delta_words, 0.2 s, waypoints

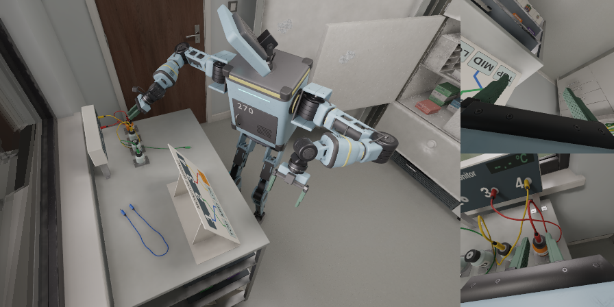R -515 927 1144, -74 58 -34, -42 0 91, 32. L 247 832 569, -24 91 -34, 82 1 -57, 110. Base. Camera 1031, 3 73 69, 100 -5 0

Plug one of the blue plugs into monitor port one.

R right 14 up 31 away 6 L right 0 B500500500
